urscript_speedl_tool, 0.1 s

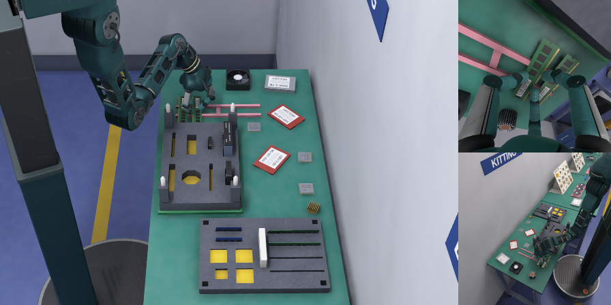R -94 1325 1515, -6 100 0, -100 -6 -3, 28, tips 0 -21 152, 19 11 151, -21 12 152. Base. Camera 1351, 1 71 70, 100 -1 0

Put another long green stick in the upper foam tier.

speedl(in_tool([0.000, 0.005, -0.043, 0.00, 0.00, 0.00]), a=5)
rq_move(234)
set_thumb([0.000, 0.000, 0.000])
set_index([0.000, 0.000, 0.000])
set_middle([0.000, 0.000, 0.000])
set_base([0.000, 0.000, 0.00])
